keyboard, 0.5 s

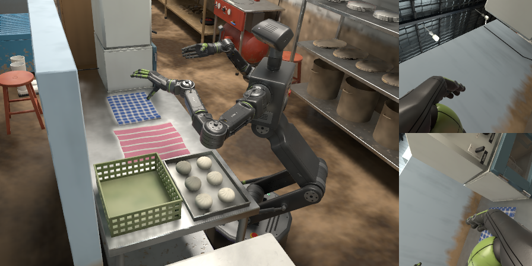R 6 675 1826, -56 -5 -83, -81 24 53, 96, tips 15 -12 123, 21 106 124, 4 106 125, -13 107 122, -28 104 102. L -212 718 1450, -79 60 16, 53 78 -32, 96, tips 15 12 123, 21 -106 124, 4 -106 125, -13 -107 122, -28 -104 102. Camera 1804, 4 55 84, 100 -7 0

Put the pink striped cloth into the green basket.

L> d32 f108 s4 i6 q14 l27
